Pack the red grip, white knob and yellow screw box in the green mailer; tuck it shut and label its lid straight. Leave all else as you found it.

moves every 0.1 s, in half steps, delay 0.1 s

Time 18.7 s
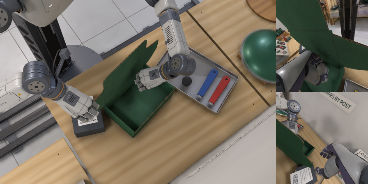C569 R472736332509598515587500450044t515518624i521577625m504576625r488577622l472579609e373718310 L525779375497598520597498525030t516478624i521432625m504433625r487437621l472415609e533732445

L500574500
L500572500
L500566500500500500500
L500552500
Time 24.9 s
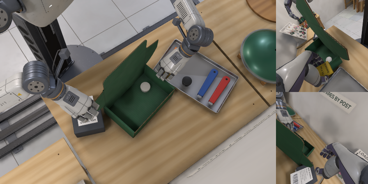C569 R472736332509599515587500450044t515518624i521577625m504576625r488577622l472579609e373718309 L542773382496600507579499562040t515482624i521427625m504427625r487427621l472430609e539733468

L445516411498524499500
L455532422499522498500
L471534447499514498500
L486520474
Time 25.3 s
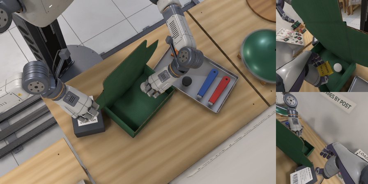C569 R472736331509599515587500450044t515518624i521577625m504576625r488577622l472579609e373718309 L532777365498600507587499549040t515482624i521427625m504427625r487427621l472430609e534732449

L498506493
L502500501
hold
L500504500
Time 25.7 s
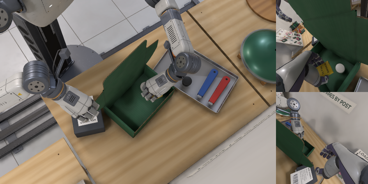C569 R472736332509599515587500450044t515518624i521577625m504576625r488577622l472579609e373718309 L532778363498600506588499548040t515482624i521427625m504427625r487427621l472430609e532732445

L500526500
L502550501e492510498
L500570500
L500576500
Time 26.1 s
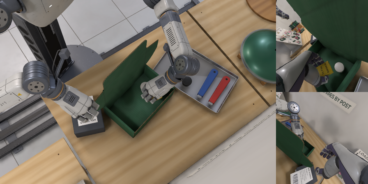C569 R472736332509598515587500450044t515518624i521577625m504576625r488577622l472579609e373718309 L532785363498600506588499548040t515482624i521427625m504427625r487427621l472430609e532734445

L498572501t499487498
L500558500
L500544500
L500532500
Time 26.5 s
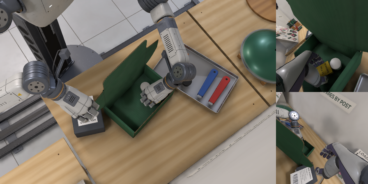C569 R472736332509598515587500450044t515518624i521577625m504576625r488577622l472579609e373718309 L532798363498600506588499548040t515482624i521427625m504427625r487427621l472430609e528737443

L500518500
hold
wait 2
Lt500493499i500503499m500502499r500501500
L500496500t499500500i500501500m500501500r500501500
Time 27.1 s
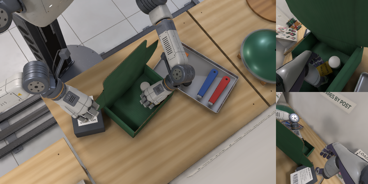C569 R472736332509598515587500450044t515518624i521577625m504576625r488577622l472579609e373718309 L532801363498600506588499548040t515482624i521427625m504427625r487427621l472430609e527738442

L500492500t500502500i500498500m500498500r500498500l500498500
L500480500t500504500i500496500m500496500r500495500l500495500
L500452500500498500500t500509500i500488500m500488500r500488500l500484500
L501420498498496499500t500510500i500487500m500488500r500488500l500482500
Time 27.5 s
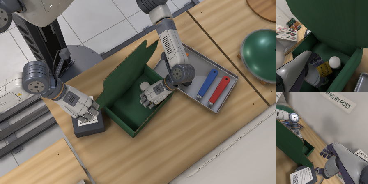C569 R472736332509598515587500450044t515518624i521577625m504576625r488577622l472579609e373718309 L532799363498600506588499548045t515485624i521425625m504425625r487424621l472428609e527738442

L503398495498486499500t500507500i500491500e530474527
L506394491498478499500e532472529
L513414489496468499500e527478530
L522444489497462497500
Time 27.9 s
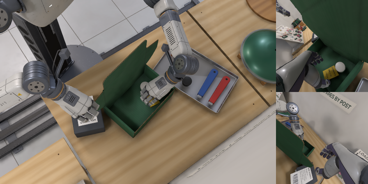C569 R472736332509598515587500450044t515518624i521577625m504576625r488577622l472579609e373718310 L532782362498600505584499555066t515494624i521413625m504413625r487413621l472410609e532734447

L535472493497458497500t500499500
L544488497497460497500
L557500503497460497500
L569506506497460497500
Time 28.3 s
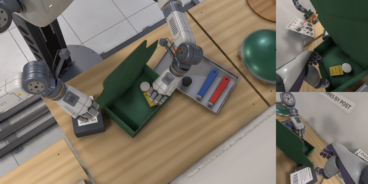C569 R472736332509598515587500450044t515518624i521577625m504576625r488577622l472579609e373718310 L538774360499600502566499575066t515494624i521413625m504413625r487412621l472410609e535733453

L578510509497458497500
L584512512499458496500
L585516514499460496500
L589516516499460496500
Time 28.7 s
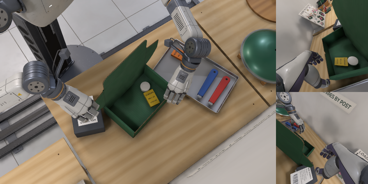C569 R472736332509598515587500450044t515518624i521577625m504576625r488577622l472579609e373718310 L553775362501600501543499590066t515494624i521413625m504413625r487412621l472410609e537733458

L587516515499458498500
L583516514499458496500
L579514515499458496500
L574514516499460496500
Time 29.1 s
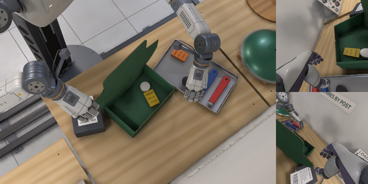C569 R472736332509598515587500450044t515518624i521577625m504576625r488577622l472579609e373718310 L570778365503600501516499599066t515494624i521413625m504413625r487412621l472410609e538732460

L569512514499460496500
L563512513501458496500
L557510511501458496500
L551510510501458498500
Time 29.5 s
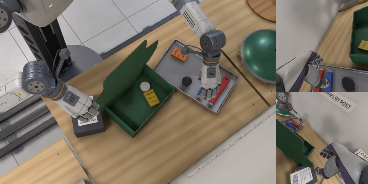C569 R472736332509598515587500450044t515518624i521577625m504576625r488577622l472579609e373718309 L584781368505600502489499599066t515494624i521413625m504413625r487412621l472410609e538732460

L547510509501460496500
L543510509501460496500
L541508509501460496500e502492494
L539508508501458496500
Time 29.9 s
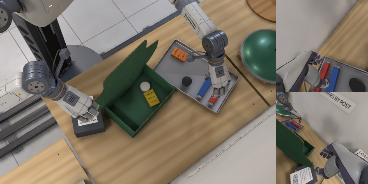C569 R472736332509598515587500450044t515518624i521577625m504576625r488577622l472579609e373718309 L593783370506600504462499592066t515494624i521413625m504413625r487412621l472410609e538731459

L538510506501458496500
L534512505501460496500
L531514506501460496500
L529520506501460496500
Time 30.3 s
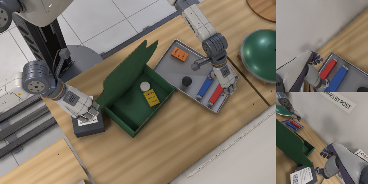C569 R472736332509598515587500450044t515518624i521577625m504576625r488577622l472579609e373718310 L601785371506600506437499578066t515494624i521413625m504413625r487412621l472410609e538730456

L526532505501462498500
L522540504502468499500
L514532504502480499500
hold
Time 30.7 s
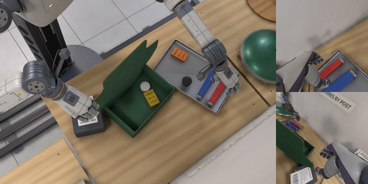C569 R472736332509599515587500450044t515518624i521577625m504576625r488577622l472579609e373718310 L606790372506600508420500560066t515494624i521413625m504413625r487412621l472410609e536730449

hold
hold
hold
L501512498t500495500i500505500m500505500r500505500l500504500
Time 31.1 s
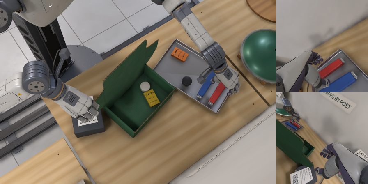C569 R472736332509598515587500450044t515518624i521577625m504576625r488577622l472579609e373718310 L607792373506599509418500557066t515494624i521413625m504413625r487412621l472410609e535730448

L499524498
L498530499t500495500i500505500m500505500r500505500l500504500
L500528500t500496500i500505500m500505500r500505500l500505500
L500524500t500496500i500505500m500505500r500505500l500505500
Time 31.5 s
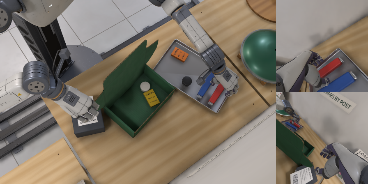C569 R472736332509598515587500450044t515518624i521577625m504576625r488577622l472579609e373718310 L607796372506599509418500557057t515489624i521418625m504417625r487417621l472415609e534731446

L500522500t500496500i500505500m500505500r500505500l500505500
L500518500t500496500i500505500m500505500r500505500l500505500
L500516500t500496500i500505500m500505500r500505500l500505500
Lt500496500i500505500m500505500r500505500l500505500
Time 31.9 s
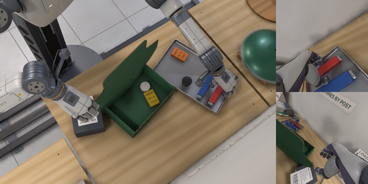C569 R472736332509598515587500450044t515518624i521577625m504576625r488577622l472579609e373718310 L607800373506599509418500557046t515484624i521424625m504424625r487423622l472421609e532731443

Lt500496500i500505500m500505500r500505500l500505500
Lt500496500i500505500m500505500r500505500l500505500
Lt500496500i500505500m500505500r500505500l500505500
Lt500496500i500505500m500505500r500505500l500505500
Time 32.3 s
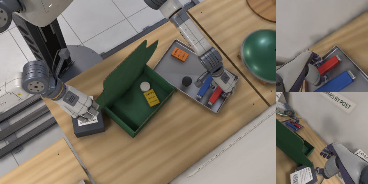C569 R472736332509598515587500450044t515518624i521577625m504576625r488577622l472579609e373718310 L607801372506599509418500557034t515480624i521430625m504430625r487430622l472428609e532731443

Lt500495500i500505500m500505500r500505500l500505500
Lt499500500i500505500m500505500r500505500l500505500
Lt500495499i500502499m500501499r500505500l500505500
Lt501486497i500505498m500502499r501502500
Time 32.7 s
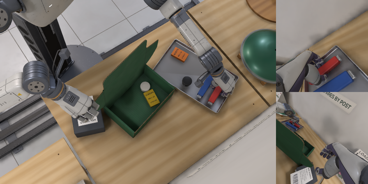C569 R472736332509598515587500450044t515518624i521577625m504576625r488577622l472579609e373718310 L607801372506599509418500557028t515478625i521435626m504435626r487435622l472434609e532731443

L500496500t502477494i500508497m500503498r501502499
L497478503500506500500t501477493i500510497m500504498r501503499
L494458507501512498500t501478494i499512497m501506498l500501500
L486450513501524498500t500479494
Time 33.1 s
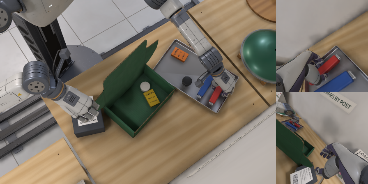C569 R472736332509598515587500450044t515518624i521577625m504576625r488577622l472579609e373718310 L606800372506599509418500558026t516475624i521435625m504435625r488436622l472438609e532731444

L477456517501534496500e525506575
L472468519501540496500
L472478519503542497500
L473484518501542496500
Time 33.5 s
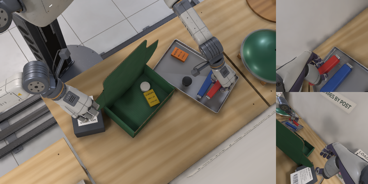C569 R472736332509598515587500450044t515518624i521577625m504576625r488577622l472579609e373718310 L603791375511599508432501573025t516475624i521435626m504435625r488436622l472438609e537733458

L473484516501542496500
L471486515501542496500
L469486515501542496500
L470486513499540496500
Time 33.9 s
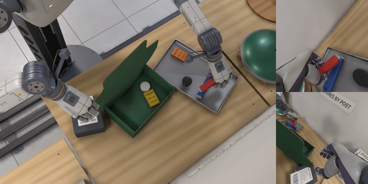C569 R472736332509598515587500450044t515518624i521577625m504576625r488577622l472579609e372718310 L598788378515599506455502589025t516475624i521435626m504435625r488436622l472438609e539733468

L468486512499540498500
L468484510499540498500
L467482508499542498500
L466480503499542498500
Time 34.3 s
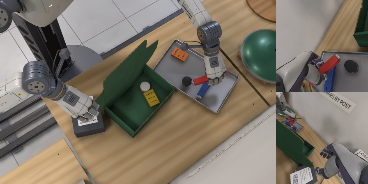C569 R472736332509598515587500450044t515518624i521577625m504576625r488577622l472579609e373718310 L591785381519598500481503598025t516475624i521435626m504435625r488436622l472438609e539733475

L465478501499542498500
L461476500499540498500t499479494m500506498r500504498
L457474497498540499500
L454474494498542499500
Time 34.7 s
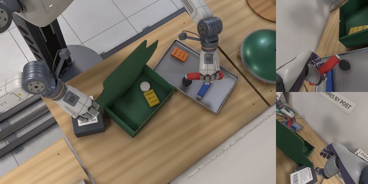C569 R472736332509598515587500450044t515518624i521577625m504576625r488577622l472579609e373718310 L585781381520598494509504599025t516475624i521435626m504435625r488436622l472438609e540732479

L453474490498542499500
L450476487498542499500
L446476484499542502500t498479494i500512496r500502499
L441478480499542502500e506490479
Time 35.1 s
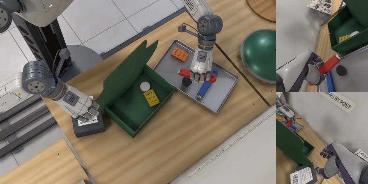C569 R472736332509598515587500450044t515518624i521577625m504576625r488577622l472579609e373718310 L575776379518597487537505593025t516475624i520435626m504435625r487436621l472438609e540731478

L438482475499540502500
L433486474501540502500
L429490473501540502500
L425492470501542502500
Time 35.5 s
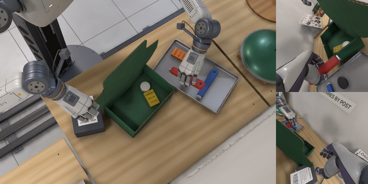C569 R472736332509598515587500450044t515518624i521577625m504576625r488577622l472579609e373718310 L563773374513598482561506579025t515475624i521435625m504435625r487435621l472438609e541730474

L422496467503542503500
L418500466503542503500
L414502465503540503500
L412506464503540503500
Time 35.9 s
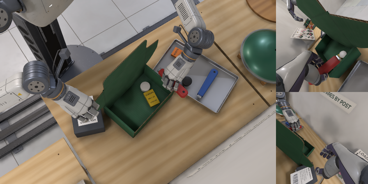C569 R472736332509599515587500450044t515518624i521577625m504576625r488577622l472579609e373718310 L548772368507598481580506559025t515475624i521435625m504435625r487435621l472438609e540731465

L413508462505540503500
L411512462506542502500e480496428
L409514459506542502500e476494427
L413522462504538501500
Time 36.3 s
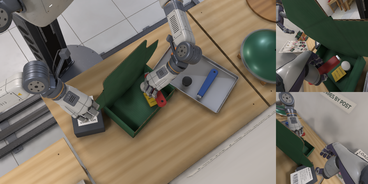C569 R472736332509599515587500450044t515518624i521577625m504576625r488577622l472579609e373718310 L530773361500599483593506535025t515475624i521435625m504435625r487435621l472438609e536731452

L422528467504532501500
L454520479502520501500
L480508490
hold
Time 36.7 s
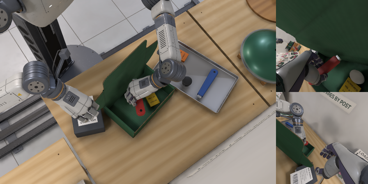C569 R472736332509598515587500450044t515518624i521577625m504576625r488577622l472579609e373718309 L515778355496599486599506514025t515475624i521435625m504435625r487435621l472438609e531731441

Lt501479494r501503499
L501500502
L500514500
L500538500
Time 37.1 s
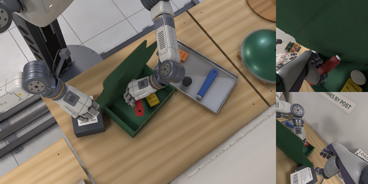C569 R472736332509598515587500450044t515518624i521577625m504576625r488577622l472579609e373718310 L515778355496599486599506513025t515475624i521435625m504435625r488435621l472438609e530731440

L500562500
L502576501
L500574500
L498566499
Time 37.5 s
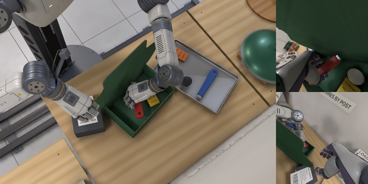C569 R472736332509598515587500450044t515518624i521577625m504576625r488577622l472579609e373718309 L515788355496599486599506513025t515475624i521435625m504435625r488435621l472438609e528735439

L500550500
L500538500
L498532501
hold
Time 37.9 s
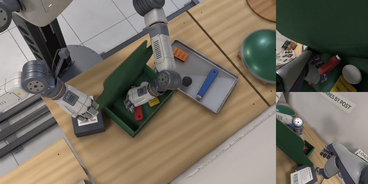C569 R471735332509599515587499450044t515518624i521577625m504576625r488577622l472579609e373718310 L515798355496599486599506513025t515475624i521435625m504435625r488435621l472438609e524738438

hold
L499514502
hold
Lt500484496i500509498m500504499r500502499
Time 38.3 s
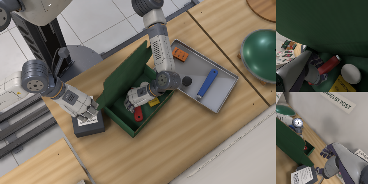C569 R471736332509599515587499450044t515518624i521577625m504576625r488577622l472579609e373718310 L515799354497599485599505513025t515475624i521435625m504435625r488435621l472438609e524738437

L498512501t500494499i500503499m500502499r500501500
L499510502t500501500i500499500m500499500r500499500l500499500
L499504502t500503500i500497500m500497500r500497500l500496500
L499494502t500505500i500495500m500495500r500495500l500494500
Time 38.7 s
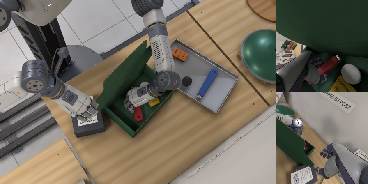C569 R471735332509599515587499450044t515518624i521577625m504576625r488577622l472579609e373718310 L515799354497599485599505513028t515477624i521434625m504434625r488434622l472438609e524738437

L505464503504498501500t500510500i500488500m500488500r500488500l500485500e521484514
L519432507504492501500t500506500i500490500m500490500l500487500
L544410514504482499500i500494500l501489500
L564410525506472500500
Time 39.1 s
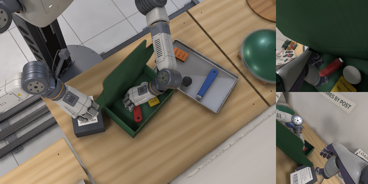C569 R472736331509598515586500450044t515518624i521577625m504576625r488577622l472579609e373718309 L516792355497599487599505515047t515485624i521424626m504424626r488424622l472424610e527736440

L578430533509464498500t500499500
L582452534508460500500
L579470536510458501500
L573474536510458501500
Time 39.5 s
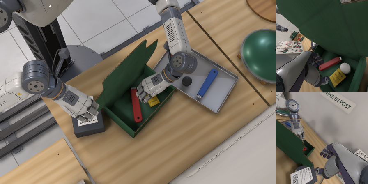C569 R472735332509598515587500450044t515518624i521577625m504576625r488577622l472579609e373718309 L530778361500600491593504537047t515484624i521422626m504422626r488422622l473420610e535731448

L564474538508458500500e525482552
L558474540508458500500
L546472543508458502500
L536468545508458502500
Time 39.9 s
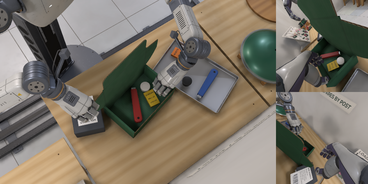C569 R472736332509598515587500450044t515518624i521577625m504576625r488577622l472579609e373718310 L544772368501600497579501562047t515484624i521422626m504422626r488422622l473420610e540727459

L523460547505458503500
L512452549506458502500
R500500500500502500500 L499448549505458503500
L489444549505458503500
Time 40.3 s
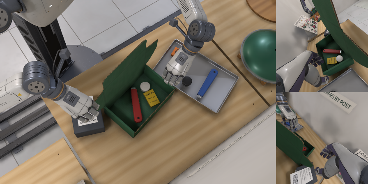C569 R472736332509598515587500450044t515518624i521577625m504576625r488577622l472579609e372718310 L549765378499600502558499582047t515484624i521422626m504422626r488422622l473420610e543726472

L481444547503458505500
L476442545503458503500
L472446542503458505500
L471450540503458505500e502474556
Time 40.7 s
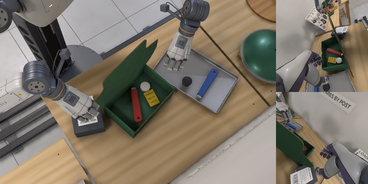C569 R472736332509598515586500449044t515518624i521577625m504576625r488577622l472579609e373718310 L546754387497600503532498595047t515484624i521422626m504422626r488422622l473420610e544722486

L472456536500458506500
L473460532500458506500
L476468527500458506500
L479474523500458506500
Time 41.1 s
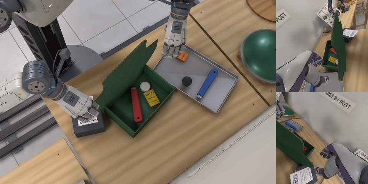C569 R472736332509598515586500449044t515518624i521577625m504576625r488577622l472579609e373718310 L540745394492600502505498600047t515484624i521422626m504422626r488422622l473420610e544718496

L482480520498458506500
L485486519498458506500
L488490515498456506500
R501502502 L488494513497456505500
